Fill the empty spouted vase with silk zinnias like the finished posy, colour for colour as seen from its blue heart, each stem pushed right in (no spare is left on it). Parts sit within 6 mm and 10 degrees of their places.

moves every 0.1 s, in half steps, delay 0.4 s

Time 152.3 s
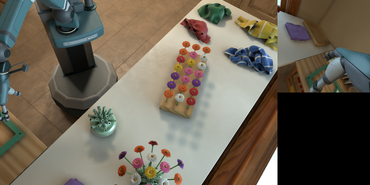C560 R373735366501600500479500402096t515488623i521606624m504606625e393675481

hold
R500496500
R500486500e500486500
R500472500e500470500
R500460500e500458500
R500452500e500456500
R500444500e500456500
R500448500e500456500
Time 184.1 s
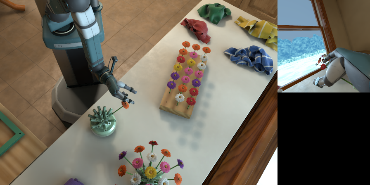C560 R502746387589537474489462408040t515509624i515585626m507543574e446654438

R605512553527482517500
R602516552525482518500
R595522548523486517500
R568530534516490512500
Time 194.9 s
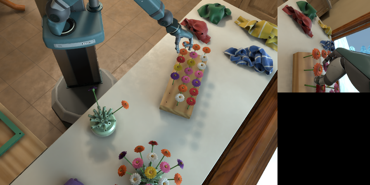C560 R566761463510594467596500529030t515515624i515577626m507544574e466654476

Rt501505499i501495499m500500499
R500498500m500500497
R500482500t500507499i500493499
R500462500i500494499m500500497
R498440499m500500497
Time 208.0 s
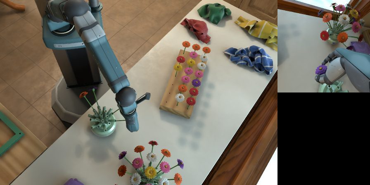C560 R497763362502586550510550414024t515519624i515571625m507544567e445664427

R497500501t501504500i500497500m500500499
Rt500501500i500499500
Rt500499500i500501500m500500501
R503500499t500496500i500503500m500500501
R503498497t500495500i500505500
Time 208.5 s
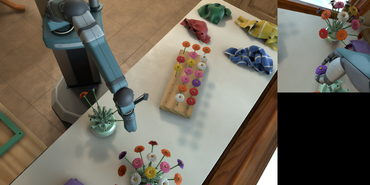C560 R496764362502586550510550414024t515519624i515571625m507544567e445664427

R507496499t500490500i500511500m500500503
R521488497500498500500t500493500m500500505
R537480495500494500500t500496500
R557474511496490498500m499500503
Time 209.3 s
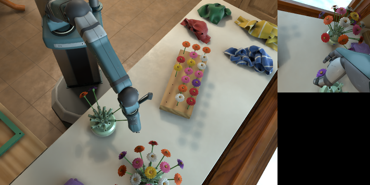C560 R504760362501587550514549414039t515509624i515584625m507544572e448666427

R580480583482484481500
R581482586485486480500
R581484586486486478500
R581486586486486478500
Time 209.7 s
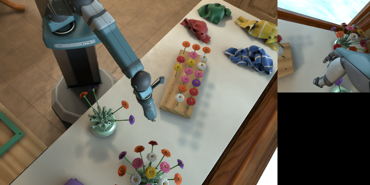C560 R521755375505592540527537411040t515509624i515584625m506544574e451659437

R580488585489486477500
R581492586489486477500
R581496586489484477500
R579502583491486476500
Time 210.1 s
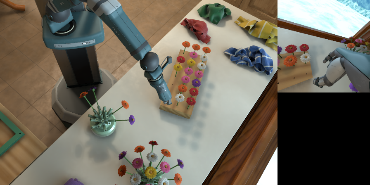C560 R538752392516594530541522412040t515509624i515584625m506544574e454653448

R573508576493488477500
R554518556494490484500
R531526534498494490500
R513520515
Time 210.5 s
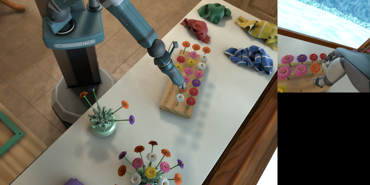C560 R555751409528593525553507416040t515509624i515584625m506544574e458653455

R504508506
hold
hold
R500516500t500505500i500495500
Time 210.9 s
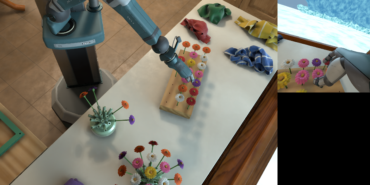C560 R563755417534591524557500418040t515509624i515584625m506544574e462656457

R500532500
R501536498i500495500
R499530497t500504500i500495500
R498516499i500495500
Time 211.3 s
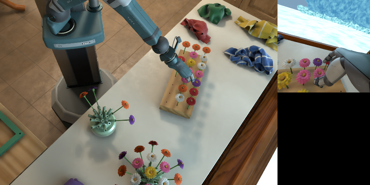C560 R563756418535591524557500418038t515510624i515583625m506544574e463656457

Rt500503500i500495500
Rt500504500i500495500
R498500499t500504500i500495500
Rt500501500i500499500
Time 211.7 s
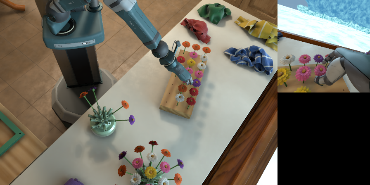C560 R563762418534591524557500418029t515515624i515576625m506544574e465659456

R500498500t500504499i500496499m500500499
R500484500t500505499m500500497
R500464500t500506499i500494499
R498440499m500500497
R496426500499498502500m500500497
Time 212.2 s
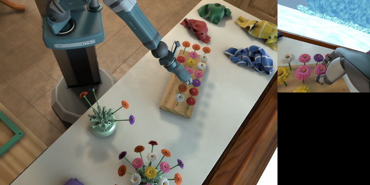C560 R563762418535591524557500418026t515517624i515573625m506544574e465659456

R480432500493490510500m500500497
R461448498489482519500m500500497
R436466495482468534500
R416478492478456543500
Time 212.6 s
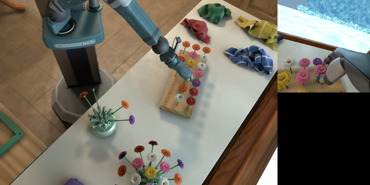C560 R563751417534591524558500418025t515518624i515572625m506544570e461654458

R405484491478448547500
R400486491482444549500
R400490491485442546500
R401494490490440546500
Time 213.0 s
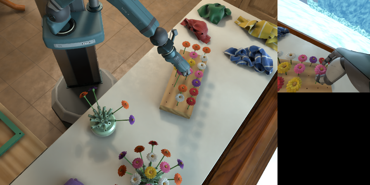C560 R550743416509598517573505432024t515519624i515572625m506544567e453647460

R399494489493436543500
R398494488497436540500
R396494487502434538500
R394496486507434538500
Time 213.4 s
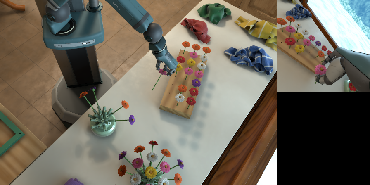C560 R528741414473596502590526465024t515519624i515571625m506544567e447643460

R396496483511432534500
R394494477514432531500
R394492473517432525500
R395492469521432521500
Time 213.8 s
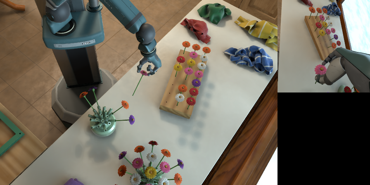C560 R505739411451586483586551508024t515519624i515571625m506544567e441641460

R395490465526430516500
R395490460530430512500
R397490457532434506500
R403490457534440503500
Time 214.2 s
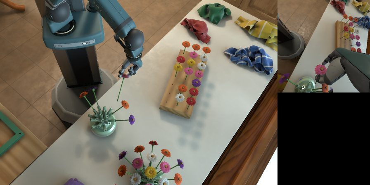C560 R483737405449579466560561552024t515519624i515571625m506544567e436639458

R423492467529452498500
R447496476521466497500
R476498489510484498500
hold
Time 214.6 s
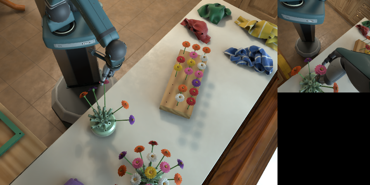C560 R461735395463585463523548585023t515519624i515571625m506544567e430638453

R505500503500500500500
hold
R502502501
R501510498502498501500
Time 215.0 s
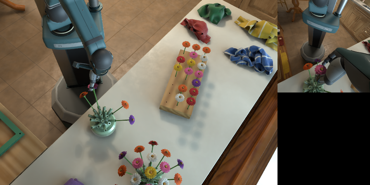C560 R454734392470589466511539592023t515519624i515571625m506544567e428639451

R502518496
R503522493
R502524490
R503530488500500500500
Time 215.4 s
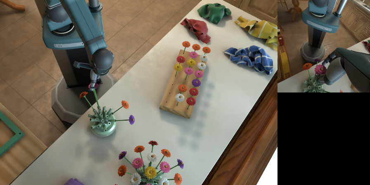C560 R454735392470589466510538592023t515519624i515571625m506544567e428639450

R504534486
R504534486
R504528486
R502516492500502500500
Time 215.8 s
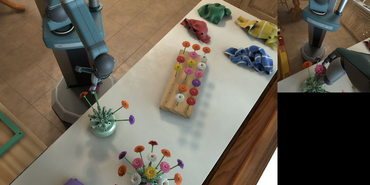C560 R455741390470589467510538592023t515519624i515571625m506544567e430642447

R502506496
R500500500500500500500
hold
R500500500m500500499
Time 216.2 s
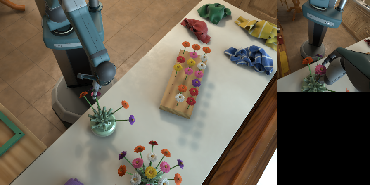C560 R456746388470589467510538592023t515519624i515571625m506544567e432644443

R500502500t500501500i500499500m500500499
Rt500499500i500501500m500500501
Rt500497500i500503500m500500501
R499498502t500495500i500505500
R499496502t500489500i500512500m500500503
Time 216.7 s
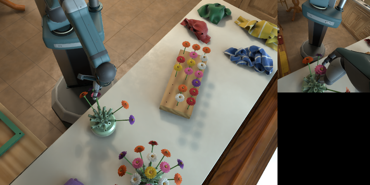C560 R456747388470589467510538592024t515519624i515571625m506544566e432644443

R498492504t500493500i500510500m500500505
R496478509m500500505
R499464517498500499500m500500504
R515462529492500498500
R538470537486504498500
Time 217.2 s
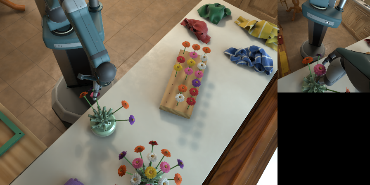C560 R456746388470589467510538592036t515511624i515580625m506544569e432644443

R569486545477508494500
R594500550470512488500
R605508553468516483500
R606512551471520478500
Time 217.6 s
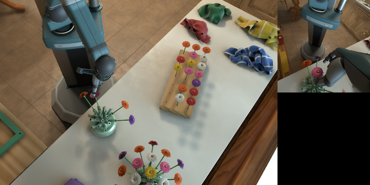C560 R458740393471588463511541591040t515509624i515584625m506543574e430640451

R604514551475522473500
R607514550477522469500
R611514551482524467500
R613514552486526465500
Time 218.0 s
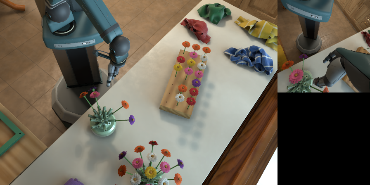C560 R478739403474582449524557578040t515509624i515584625m506544574e433637461

R613516552489526462500
R612516554494526460500
R613516557500528458500
R614516555503528455500
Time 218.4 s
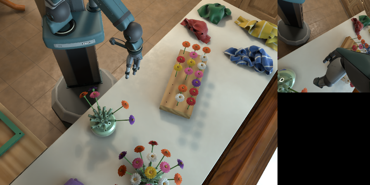C560 R501742413481578441549560563040t515509624i515584625m506544574e437637465

R612516554508526455500
R611518551510526454500
R607522550514526456500
R599528548517522459500
